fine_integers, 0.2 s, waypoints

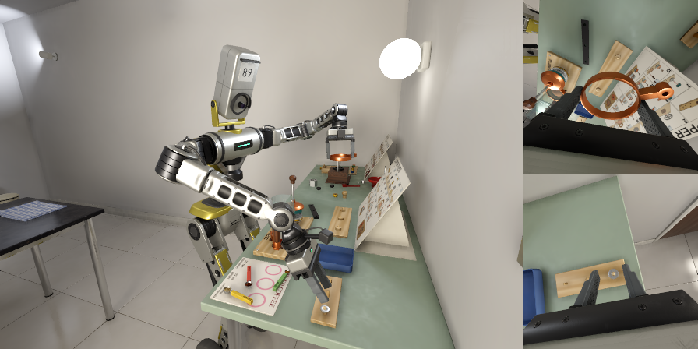R 602 -294 876, 48 14 -87, 26 -96 -1, 42. L 394 342 1076, 14 -23 -96, 85 53 0, 96. Base. Camera 819 -798 1314, -59 76 -26, 80 60 -5
60204,-29375,87650,-29386,-3935,-7839,4151,39355,34249,107625,14127,25319,-1883,9601,0,0,0

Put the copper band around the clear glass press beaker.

60207,-29374,87668,-29383,-3938,-7840,4151,38392,28263,107626,18774,22472,-2607,8603,2,9,1
